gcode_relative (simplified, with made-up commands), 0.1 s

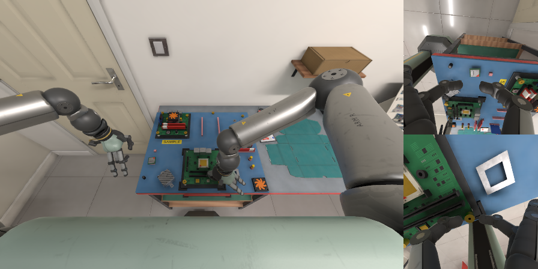R 319 -88 48, -1 -1 -100, -35 -94 1, 27, tips 0 -23 129, 23 102 130, 0 22 131, -23 102 130. L 419 333 136, -1 -18 -98, 100 1 -1, 27, tips 0 24 129, 23 -102 129, 0 -21 130, -23 -102 129. Base. Head 0 54. Camera 128 2 691, 58 0 -81, 0 -100 0

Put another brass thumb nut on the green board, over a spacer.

T1 G91 G1 X0.4 Y0.0 Z17.4 A0.0 B0.0 C0.0 S27.0
T2 G91 G1 X0.0 Y0.0 Z0.0 A0.0 B0.0 C0.0 S27.3
